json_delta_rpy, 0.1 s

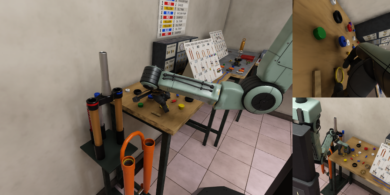R 480 -101 212, -42 -28 -86, 51 -86 3, 28, tips 22 23 129, 22 89 130, 8 52 89, -13 48 80. Base. Camera 300 551 622, 35 -80 -48, -91 -42 3

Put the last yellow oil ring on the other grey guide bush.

{"arm": {"grip": 0.18, "thumb": {"thumb_x": 0.0, "thumb_y": 1.3, "thumb_z": 0.4}, "index": {"index_x": 0.0, "index_y": -1.5, "index_z": 0.0}}}
